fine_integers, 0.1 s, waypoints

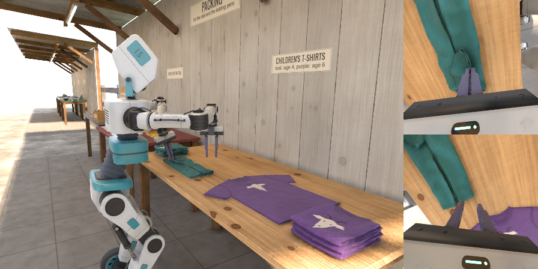R 458 -226 117, 0 -1 -100, 88 -47 1, 40. L 326 75 44, 31 2 -95, -95 4 -30, 3. Base. Camera -250 -1566 506, 43 89 -18, 90 -43 0
45834,-22575,11726,26884,16132,4,3997,32613,7473,4446,-20043,20787,-2896,350,0,0,0

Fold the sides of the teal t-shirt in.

45763,-22568,11708,26911,16120,-114,3997,32311,7451,4034,-20084,20756,-2918,179,0,-2,4
